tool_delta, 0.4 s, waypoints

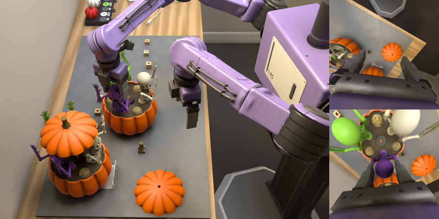R -171 876 823, 3 100 2, 88 -2 -48, 56. L 47 808 682, 0 100 0, 25 0 -97, 94. Base. Camera 1100, -1 76 65, 100 2 0

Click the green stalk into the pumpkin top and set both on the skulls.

R500500492500500500500 L501500500 B500500500
